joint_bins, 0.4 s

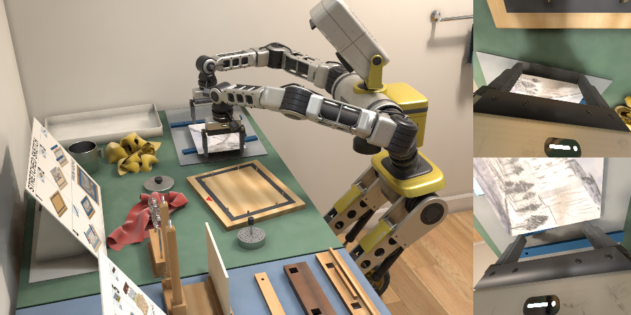R joints 101 61 -98 80 -82 92 -71, 485 -388 39, 0 6 -100, 100 0 0, 110. L joints 110 -18 -118 47 -51 77 -34, 487 -127 40, 0 -6 -100, 100 0 0, 110. Torso joints 226. Base. Camera 797 1600 933, -18 -87 -47, -98 22 -3

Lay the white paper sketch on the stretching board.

138 125 125 128 132 134 131 255 135 132 132 131 130 133 128 255 128 128 128 128
